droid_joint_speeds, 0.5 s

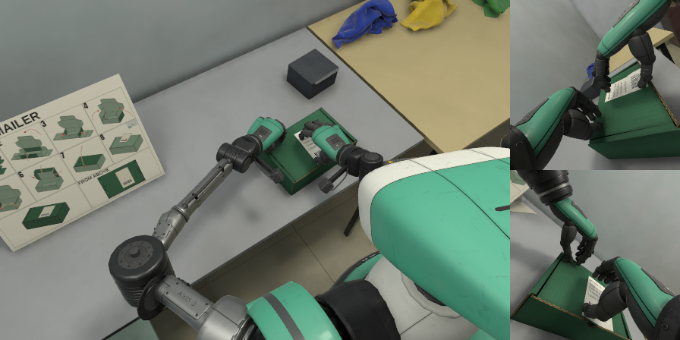R joints 46 59 -72 131 -7 -67 78, 477 -136 897, 45 -1 -90, 89 10 44, 56, tips 15 12 124, 21 83 126, 4 84 125, -13 84 121, -27 86 109. L joints 76 33 -92 91 78 -16 -8, 540 -66 889, 23 -36 -90, -40 81 -42, 6, tips 15 -37 124, 21 -58 126, 4 -58 125, -12 -58 122, -28 -61 109. Torso joints 268. Base. Camera 14 300 1777, 45 -26 -85, -47 -88 2

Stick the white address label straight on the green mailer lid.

[0.04, 0.01, 0.05, 0.07, 0.09, -0.06, -0.06, 0.36, 0.003, -0.001, 0.000, 0.000, 0.000, 0.000, 0.000, 0.000, 0.000, 0.000, 0.000, 0.000, 0.000, 0.000, 0.000, 0.00, 0.01, 0.00, 0.01, -0.01, 0.00, 0.00, 0.76, 0.000, 0.003, -0.002, 0.000, 0.000, 0.000, 0.000, 0.000, 0.000, 0.000, 0.000, 0.000, 0.000, 0.000, 0.000, 0.000, 0.000, 0.000, 0.000]
